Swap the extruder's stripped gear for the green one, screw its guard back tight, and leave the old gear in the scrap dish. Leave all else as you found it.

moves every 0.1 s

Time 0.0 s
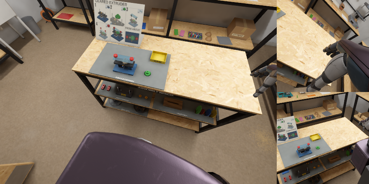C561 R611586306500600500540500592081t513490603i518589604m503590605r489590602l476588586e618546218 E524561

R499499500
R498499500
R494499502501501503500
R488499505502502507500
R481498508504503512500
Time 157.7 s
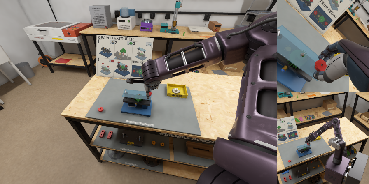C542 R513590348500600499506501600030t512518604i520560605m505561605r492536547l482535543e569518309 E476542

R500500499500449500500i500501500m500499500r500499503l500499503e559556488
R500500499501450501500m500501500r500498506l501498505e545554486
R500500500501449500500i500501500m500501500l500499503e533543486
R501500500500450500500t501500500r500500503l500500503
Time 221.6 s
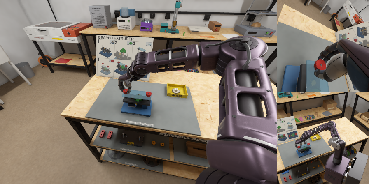C542 R485591353500600500431500572021t512523604i520556605m505556605r492534549l482534544e565531317 E476542

R499500499500546500500r500501499
R499499499500550500500t503519494i498490497m500491497
R499500499500552499500t504524491i498488496m500489496r500501499e460486506
R499500499500552499500e450476501
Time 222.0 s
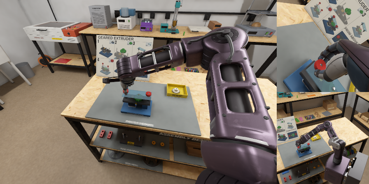C542 R485591353499600499497501600021t512523604i520556605m505556605r492535548l482535543e553527319 E476542

R499500499500553499500t504526490i498486496m500487495e441467493
R500500499500551499500e436467486
R500499499500552498500e437476484
R500499499500546499500t502517495i499491498m500492498e449491488
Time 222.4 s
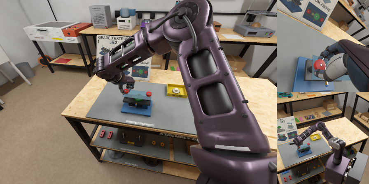C542 R486591353500600500567500574021t512523604i520556605m505556605r492536547l482535543e528514314 E476542

R499499499500527499500t500504499i500498499m500498499
R500499499500502500500t500499500i500502500m500502500
R500500499500475500500t501497500i500504500m500503500
R500500499500456500500t501497500i500505500m500504500
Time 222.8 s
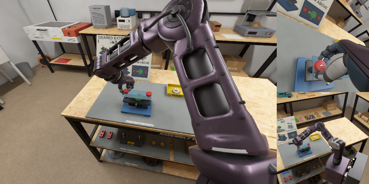C542 R486591354500600500559500581026t513519604i520558605m505558605r492536547l482535543e525513313 E476542

R500500498499450500500i500503500e547503506
R499500497499449500500i500501500e561521513
R499499498500448500500t500499500r500499502l500499502e567538515
R500499500501448501500t500499500m500501500r500499503l500499503e561539509
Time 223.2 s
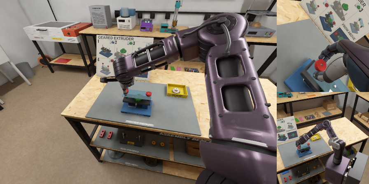C542 R485591353501600499486501599030t513518604i520561605m505560605r492535548l482534544e548520317 E476542

R500499500501449501500i500501500e551535502
R499499499500449500500r500499505l501499504
R500499499500453500500
R500499499500457501500r500500504l500500503
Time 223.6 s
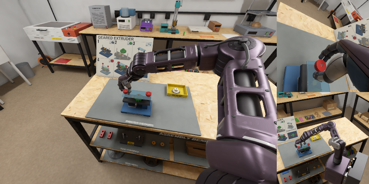C542 R485591353501600500423501564031t513517604i520561605m505561605r492534553l482533548e564531317 E476542

R500499500500458501500r500500502l500500502
R500500500500457501500
R500500500500455501500
R499500499500452500500
